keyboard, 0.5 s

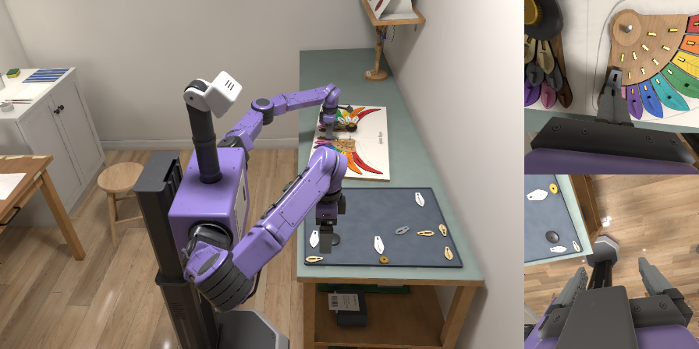R 111 741 742, 0 100 0, -9 0 -100, 94. L 248 997 1637, 0 100 0, -25 0 -97, 5. Base. Camera 1893, -4 59 81, 100 6 0

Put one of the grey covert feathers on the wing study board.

L> d1 f8 s1 x5
